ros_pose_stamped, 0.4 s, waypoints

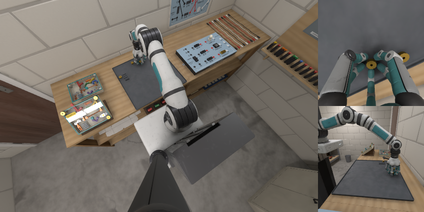R 751 -85 20, 0 0 -100, 100 1 0, 34, tips 0 -25 146, 24 -8 147, 14 20 147, -14 21 147, -24 -8 147. Base. Camera -8 158 825, 31 -19 -93, -51 -86 0
pose: {position: {x: 0.7513, y: -0.0849, z: 0.0200}, orientation: {x: -0.702, y: -0.712, z: 0.000, w: 0.001}}
gripper: {position: 0.0341}
thumb: {thumb_x: 0.0000, thumb_y: -0.0250, thumb_z: 0.1465}
index: {index_x: 0.0239, index_y: -0.0076, index_z: 0.1468}
middle: {middle_x: 0.0144, middle_y: 0.0205, middle_z: 0.1465}
ring: {ring_x: -0.0144, ring_y: 0.0206, ring_z: 0.1467}
little: {little_x: -0.0238, little_y: -0.0079, little_z: 0.1467}
base: {forward: 0.0000, left: 0.0000, turn_left: 0.000}

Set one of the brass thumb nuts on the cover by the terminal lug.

pose: {position: {x: 0.7512, y: -0.0850, z: 0.0198}, orientation: {x: -0.702, y: -0.712, z: 0.000, w: 0.002}}
gripper: {position: 0.0204}
thumb: {thumb_x: 0.0000, thumb_y: -0.0171, thumb_z: 0.1465}
index: {index_x: 0.0157, index_y: -0.0047, index_z: 0.1470}
middle: {middle_x: 0.0104, middle_y: 0.0148, middle_z: 0.1466}
ring: {ring_x: -0.0103, ring_y: 0.0137, ring_z: 0.1470}
little: {little_x: -0.0164, little_y: -0.0049, little_z: 0.1469}
base: {forward: 0.0000, left: 0.0001, turn_left: 0.000}
